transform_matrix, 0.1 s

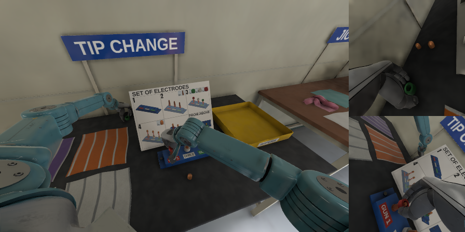R 434 238 81, 14 -1 -99, 29 96 3, 21, tips 14 29 125, 21 64 125, 4 65 125. L 527 644 18, 0 0 -100, -98 -21 0, 46, tips 15 -16 124, 21 -78 125, 4 -78 126. Base. Head 31 39. Camera 145 45 543, 66 41 -63, 52 -85 0
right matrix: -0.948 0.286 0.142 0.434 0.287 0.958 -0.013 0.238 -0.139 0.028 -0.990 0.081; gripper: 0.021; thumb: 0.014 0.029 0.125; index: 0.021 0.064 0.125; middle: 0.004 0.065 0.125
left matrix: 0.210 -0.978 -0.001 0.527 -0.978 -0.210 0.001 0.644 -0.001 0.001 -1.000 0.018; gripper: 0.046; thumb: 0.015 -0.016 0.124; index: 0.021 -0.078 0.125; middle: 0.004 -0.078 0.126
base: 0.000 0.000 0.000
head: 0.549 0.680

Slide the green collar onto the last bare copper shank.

right matrix: -0.948 0.286 0.142 0.434 0.287 0.958 -0.013 0.238 -0.139 0.029 -0.990 0.078; gripper: 0.006; thumb: 0.017 0.048 0.119; index: 0.020 0.053 0.122; middle: 0.004 0.058 0.123
left gripper: 0.040; thumb: 0.015 -0.022 0.124; index: 0.021 -0.073 0.125; middle: 0.004 -0.072 0.126
